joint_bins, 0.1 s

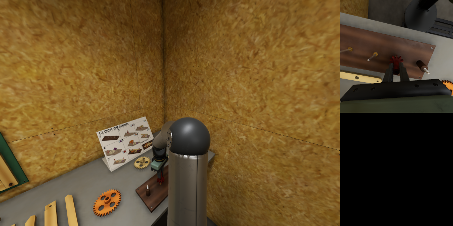R joints 59 17 28 117 -10 49 -42, 394 -242 92, 0 0 -100, -29 96 0, 15. Torso joints 498. Base. Camera -2 83 671, 66 -67 -34, -72 -70 0

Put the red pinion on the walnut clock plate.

127 130 127 129 127 125 129 1 128 128 128 128
